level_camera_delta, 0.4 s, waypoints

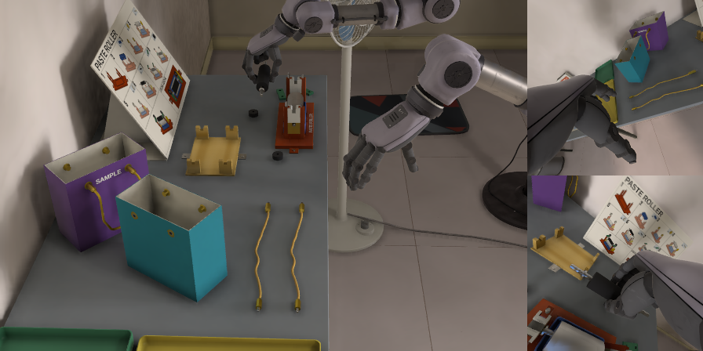R -30 892 1721, 0 100 1, -100 0 7, 25, tips 14 27 124, 22 67 126, 5 67 125, -12 43 56, -28 40 51. L 182 754 1088, 0 100 0, 98 0 19, 96, tips 15 12 123, 26 -105 124, 5 -106 125, -16 -106 122, -40 -102 103. Base. Camera 1041, -2 57 82, 100 3 0

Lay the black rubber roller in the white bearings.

R560496499500500500485t502521493i499489497m500490496r500500500l500499501 L500500500 B500500500
